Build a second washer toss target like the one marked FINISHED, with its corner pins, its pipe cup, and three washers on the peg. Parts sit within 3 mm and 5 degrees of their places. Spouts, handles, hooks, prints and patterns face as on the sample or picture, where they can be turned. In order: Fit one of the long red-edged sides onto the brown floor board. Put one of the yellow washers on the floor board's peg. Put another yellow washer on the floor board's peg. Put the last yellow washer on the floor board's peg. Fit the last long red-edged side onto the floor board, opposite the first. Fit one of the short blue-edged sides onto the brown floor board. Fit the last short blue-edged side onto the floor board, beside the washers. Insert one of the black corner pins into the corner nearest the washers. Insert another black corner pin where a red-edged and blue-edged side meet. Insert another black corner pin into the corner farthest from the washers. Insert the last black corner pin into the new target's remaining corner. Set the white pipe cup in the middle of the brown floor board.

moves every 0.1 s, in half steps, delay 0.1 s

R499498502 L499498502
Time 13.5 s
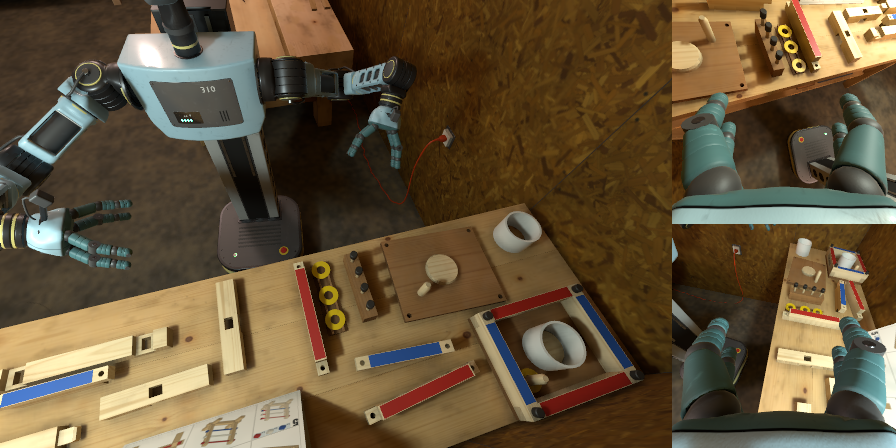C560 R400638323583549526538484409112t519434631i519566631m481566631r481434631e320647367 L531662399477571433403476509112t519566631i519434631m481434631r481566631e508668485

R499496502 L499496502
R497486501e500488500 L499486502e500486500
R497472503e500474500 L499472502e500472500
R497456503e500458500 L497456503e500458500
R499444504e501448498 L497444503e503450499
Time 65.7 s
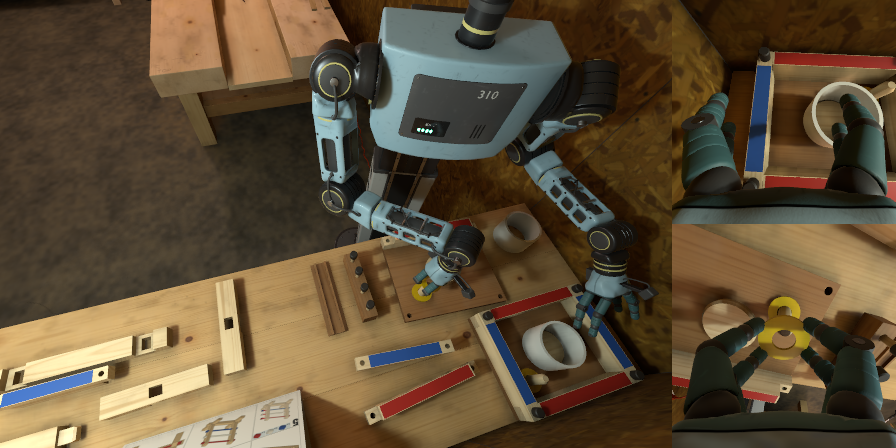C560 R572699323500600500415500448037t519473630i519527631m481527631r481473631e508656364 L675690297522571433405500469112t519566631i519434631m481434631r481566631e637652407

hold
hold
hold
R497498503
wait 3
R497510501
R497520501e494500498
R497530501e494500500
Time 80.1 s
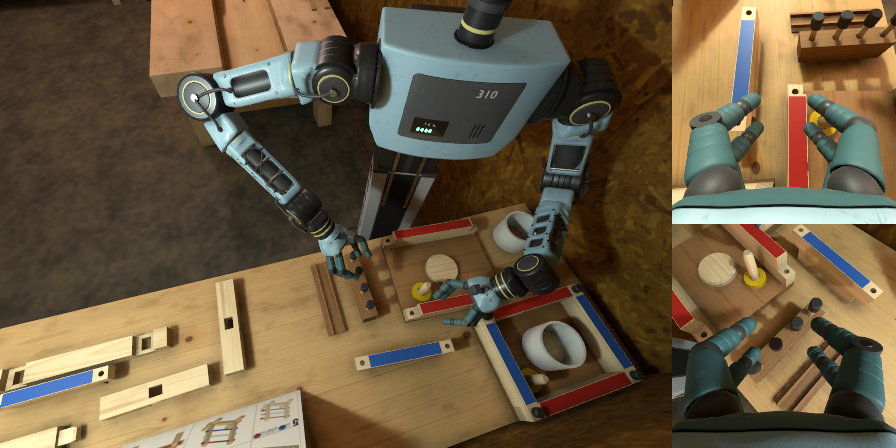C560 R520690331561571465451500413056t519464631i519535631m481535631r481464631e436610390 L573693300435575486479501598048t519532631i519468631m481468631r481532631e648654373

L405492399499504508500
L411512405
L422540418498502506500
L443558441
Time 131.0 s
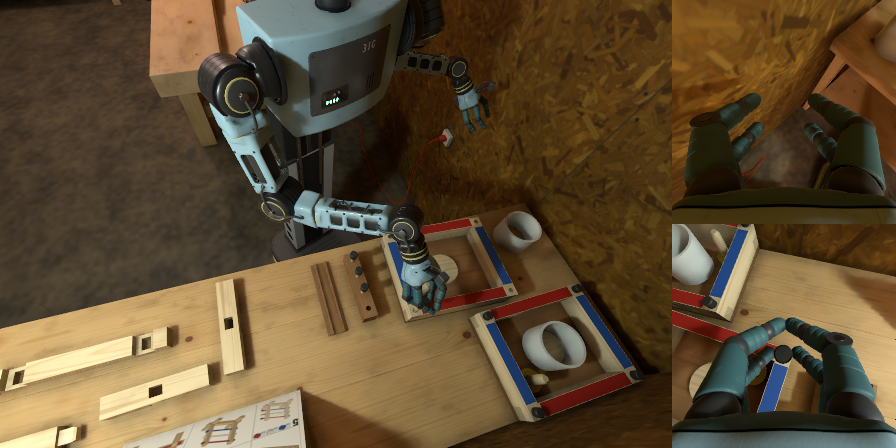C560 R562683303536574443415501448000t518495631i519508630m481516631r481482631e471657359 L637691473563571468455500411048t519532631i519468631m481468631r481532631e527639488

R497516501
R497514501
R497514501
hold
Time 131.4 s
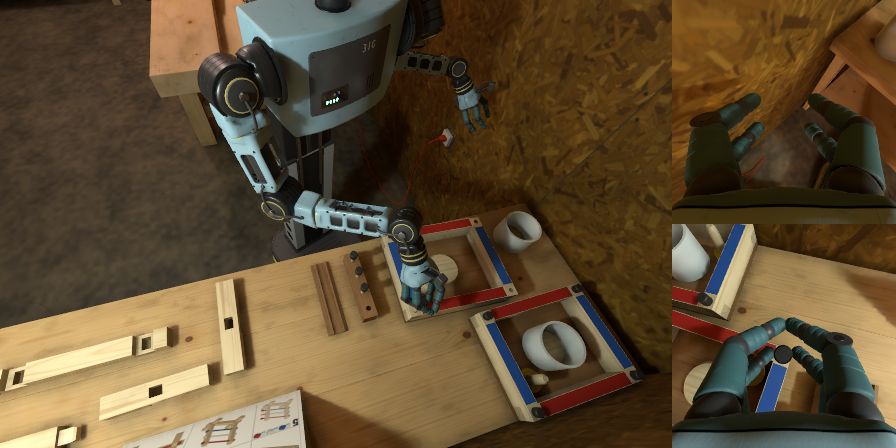C560 R562685303535574443415500448000t518495631i519508630m481516631r481482631e471657359 L637691473563571468455500411048t519532631i519468631m481468631r481532631e527639488

hold
hold
hold
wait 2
R499500497
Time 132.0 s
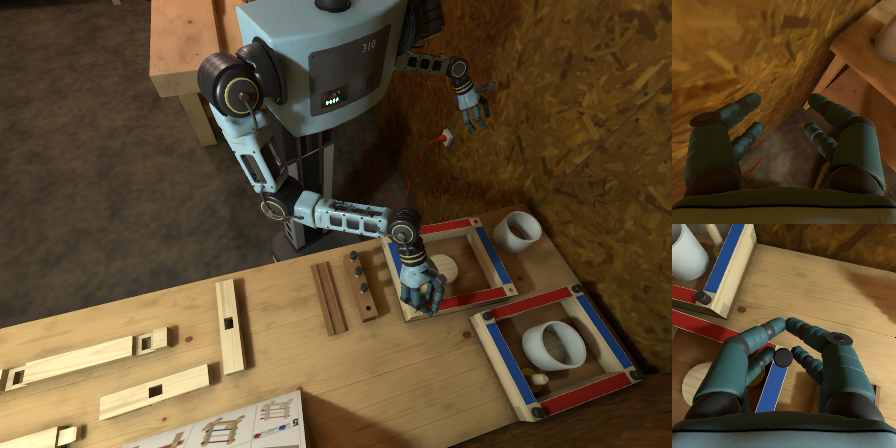C560 R562686303535574443415500448000t518495631i519508630m481515631r481482631e471657359 L637691473563571468455500411048t519532631i519468631m481468631r481532631e527639488

R502500494
hold
R502502494
hold
R499502497
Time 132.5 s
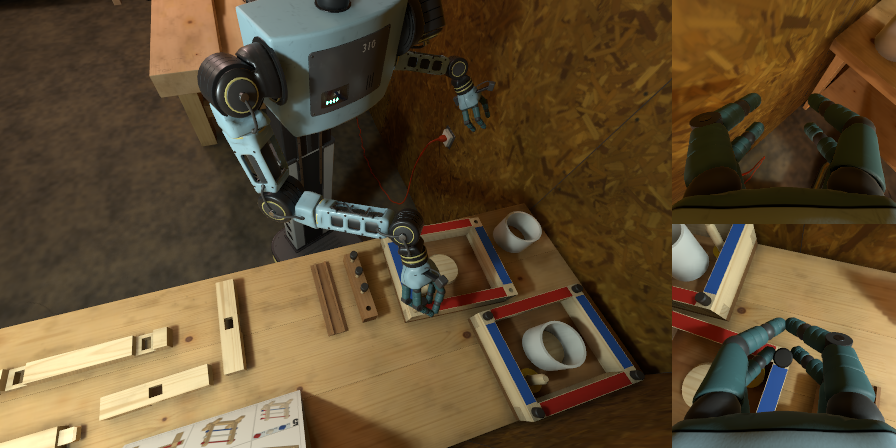C560 R562686302535574443415500448000t518495631i519508630m481515631r481483630e472657359 L637691473563571468455500411048t519532631i519468631m481468631r481532631e527639488

hold
hold
Ri500496499
Rt500500501i500498501m500499502r500501502
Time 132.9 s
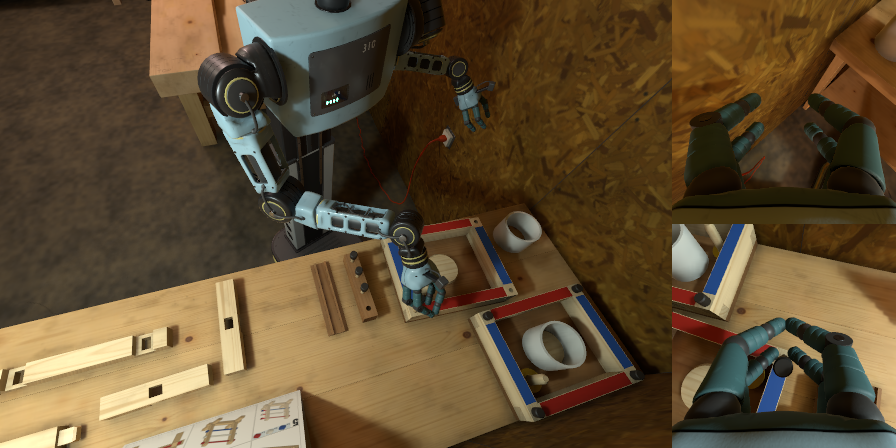C560 R562686302535574443415500448000t518495631i519508630m481512630r481486630e472657359 L637691473563571468455500411048t519532631i519468631m481468631r481532631e527639488

Ri500497501
Rt500501500m500498501r500502501
Rm500495500r500504500
Ri500496499m500495500r500505500
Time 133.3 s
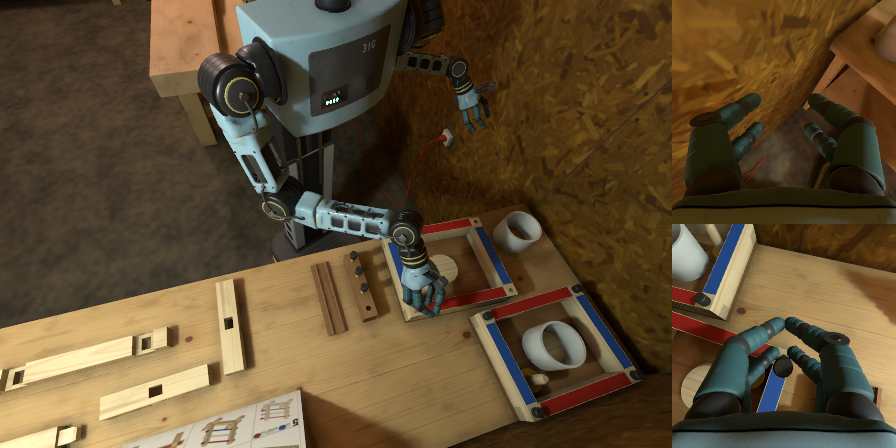C560 R562686302535574443415500448000t518494632i519508632m481510631r481487631e472657359 L637691473563571468455500411048t519532631i519468631m481468631r481532631e527639488

Rm500495500r500505500
Rm500496500r500505500
Rt500502499i500497499m500499500r500503500
Rt500505498i500493497m500495498r500504498
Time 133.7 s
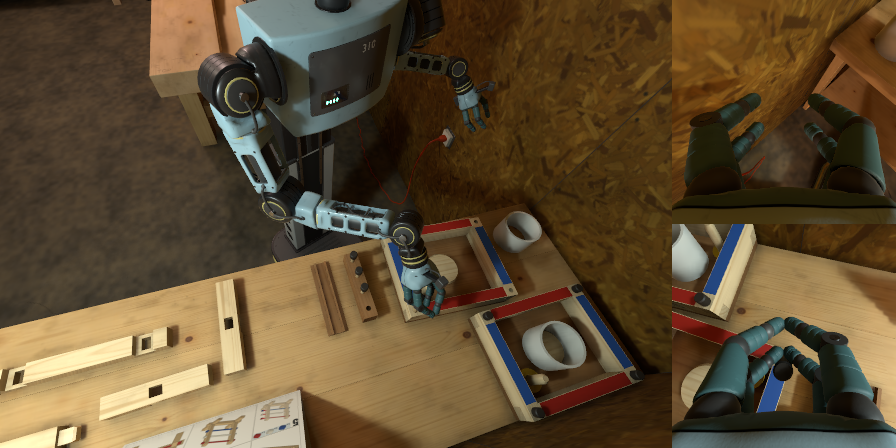C560 R562686302535574443415500448000t518494632i519507632m481506632r481492631e472657359 L637691473563571468455500411048t519532631i519468631m481468631r481532631e527639488

Rt500502498i500496497m500498498r500501498
Rt500493499i500506499m500507499r500493499
Rt500485500i500514499m500516500r500487500
Rt500484500i500516500m500516500r500486500
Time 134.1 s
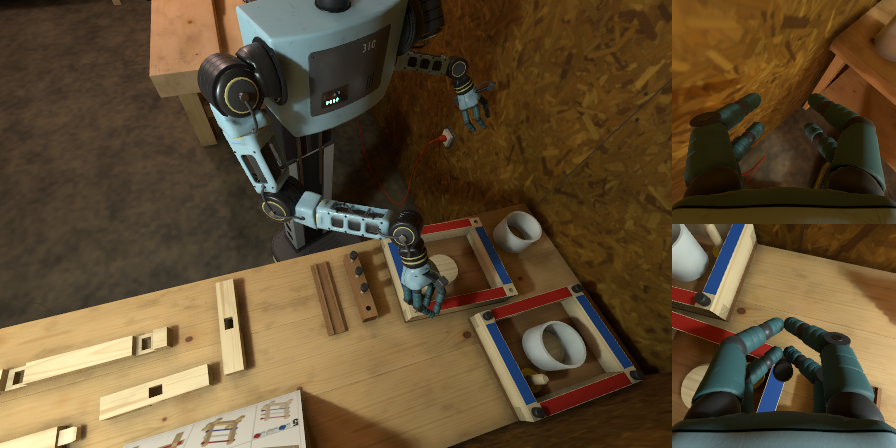C560 R562686302535574443415500448002t518491631i519509631m481509631r481489630e472657359 L637691473563571468455500411048t519532631i519468631m481468631r481532631e527639488

hold
Ri500506500r500495500
hold
hold
hold
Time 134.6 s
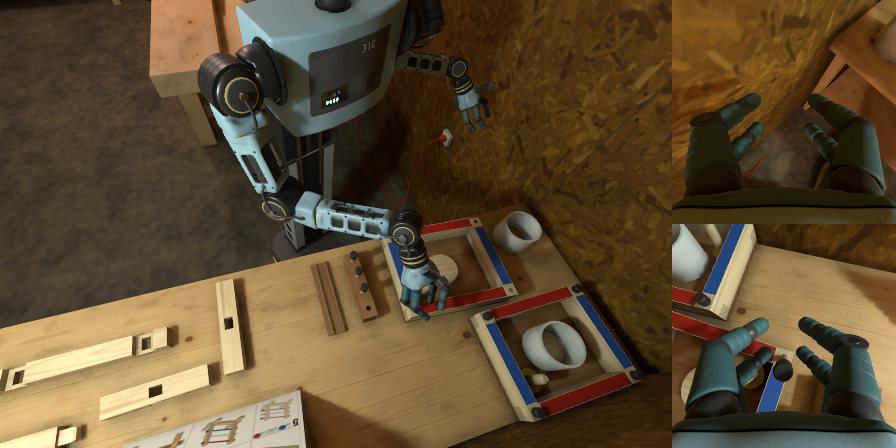C560 R562686302535574443415500448030t518477631i519523631m481523631r481478631e472657359 L637691473563571468455500411048t519532631i519468631m481468631r481532631e527639488

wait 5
R495498502
R493496508
R491494514
R490492515
R490492515
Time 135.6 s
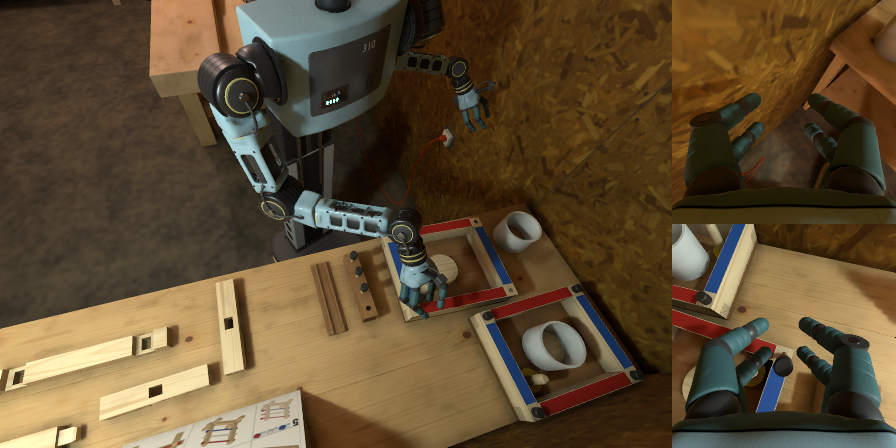C560 R561686304535574443415500448030t518477631i519523631m481523631r481477631e471657360 L637691473563571468455500411048t519532631i519468631m481468631r481532631e527639488

R490494515
R491496512
hold
hold
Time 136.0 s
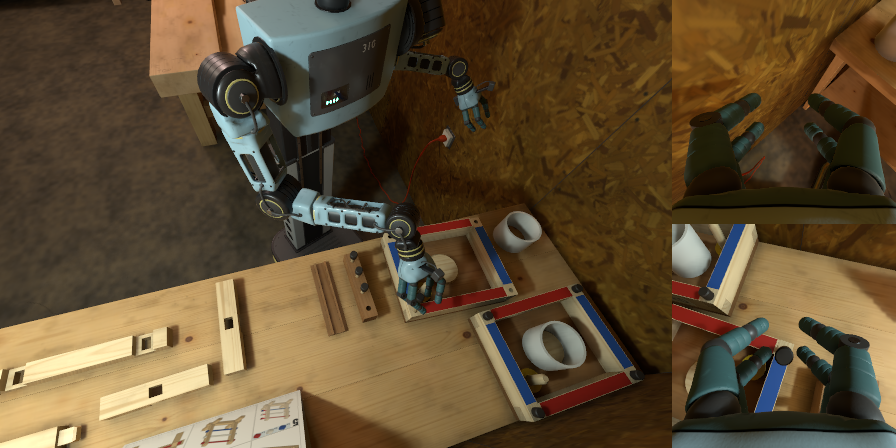C560 R560685306535574443415500448030t518477631i519523631m481523631r481477631e470658361 L637691473563571468455500411048t519532631i519468631m481468631r481532631e527639488

Rt500502500i500498500m500498500r500502500
Rt500505500i500495500m500496500r500504500
Ri500495500m500496500
Rt500505500i500495500m500496500r500504500
Rt500505500i500495500m500496500r500504500
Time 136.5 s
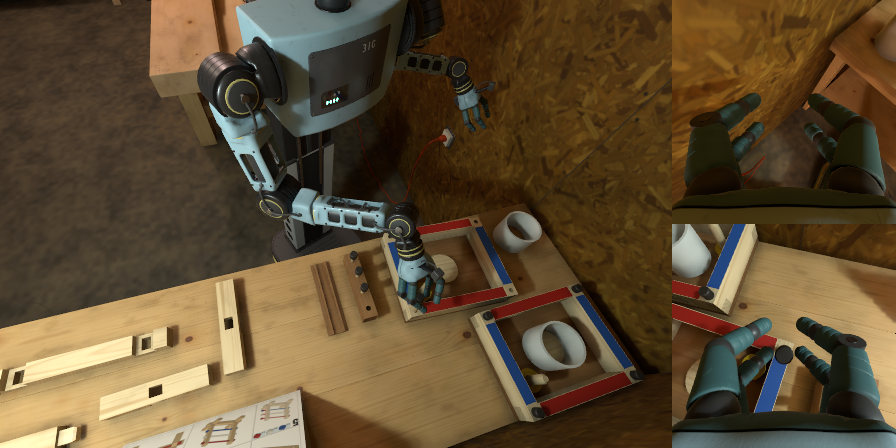C560 R560685306535574443415500448022t518481631i519519631m481519631r481481631e470658361 L637691473563571468455500411048t519532631i519468631m481468631r481532631e527639488

Rt500505500i500495500m500496500r500504500
Rt500505500i500495500m500501500r500499500
Rt500505500i500495500m500501500r500499500
Rt500505500i500495500
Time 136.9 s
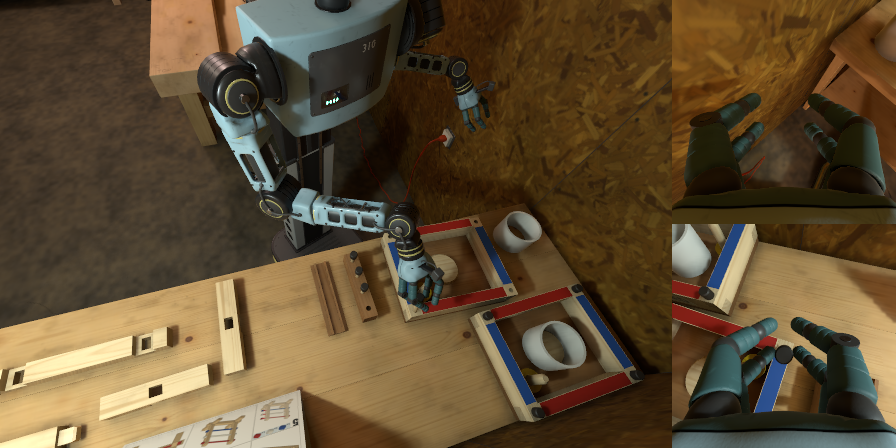C560 R560685306535574443415500448010t518487631i519513631m481518631r481482631e470658361 L637691473563571468455500411048t519532631i519468631m481468631r481532631e527639488

Rt500505500i500495500
Rt500505500i500495500
Rt500505500i500495500
Rt500501499i500498499m500497499r500503499
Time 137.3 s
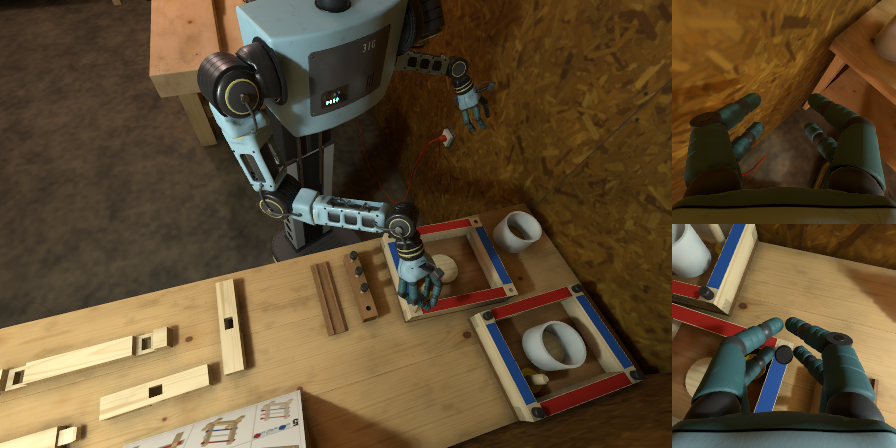C560 R560685306535574443415500448000t518493631i519508631m481519631r481481631e470658361 L637691473563571468455500411048t519532631i519468631m481468631r481532631e527639488

Rt500504498i500493497m500491498r500509498
Rt500502500i500496500m500495500r500505500
Rt500503499i500496498m500497499r500503499
Ri500495498m500496499r500504499
Rm500496498r500504498
hold
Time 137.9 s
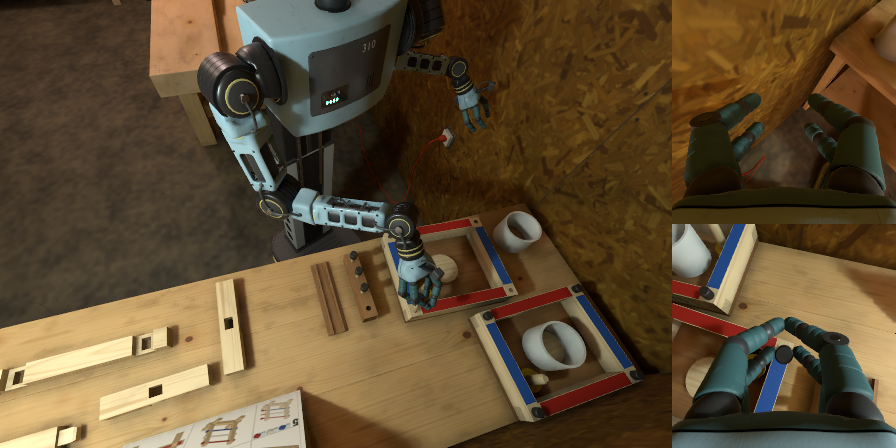C560 R560685306535574443415500448000t518494631i519507631m481517631r481483631e470658361 L637691473563571468455500411048t519532631i519468631m481468631r481532631e527639488

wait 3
R500500496504500501500
R503500491509500505500
R505500487512500507500
R506500485514500507500
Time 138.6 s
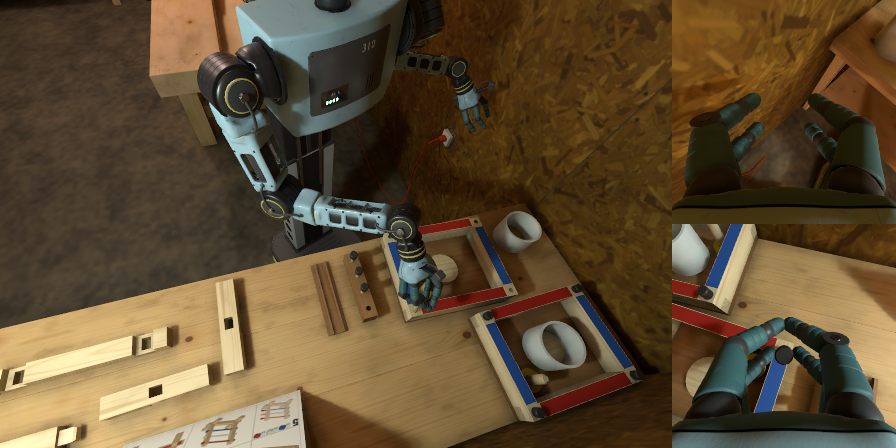C560 R561685305534576445415500448000t518494631i519507631m481517631r481483631e471657361 L637690474563571468455500411048t519532631i519468631m481468631r481532631e527639488

R506500485516500508500
R505498487516500508500
R504500489512500507500t500502499i500496498
R503500492509500505500
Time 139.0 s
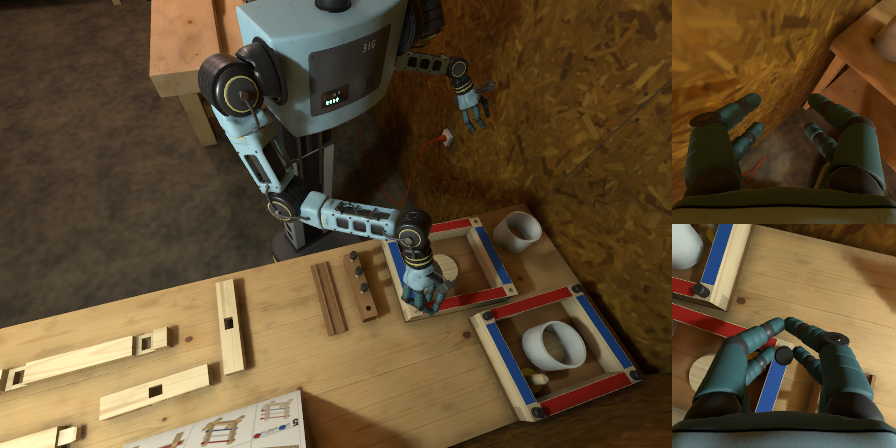C560 R562685303530583453415501448000t518494631i519507631m481517631r481483631e477655358 L637691473563571468455500411048t519532631i519468631m481468631r481532631e527639488

hold
R498498499504500501500i500496498
hold
hold
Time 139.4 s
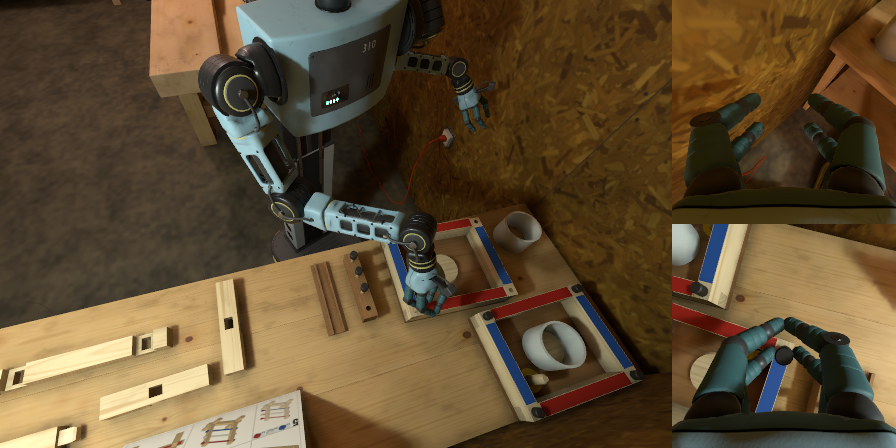C560 R562685303528585455415501448000t518494631i519507631m481517631r481483631e478654357 L637691473563571468455500411048t519532631i519468631m481468631r481532631e527639488

hold
hold
R498500499
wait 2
Rt500502499i500497498
Rt500498499i500501499m500498499r500502499
Rt500490500i500509500m500501500r500499500
Rt500486500i500513500m500503500r500497500
